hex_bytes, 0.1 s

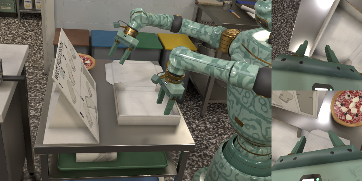R -28 612 1303, -41 85 -32, -63 -1 78, 77. L 171 632 958, -14 99 3, -34 -7 94, 60. Base. Camera 1578, 5 51 86, 99 -10 0

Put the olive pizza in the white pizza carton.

7FA89E81687E8689FB4C1800800800800800800756800800800
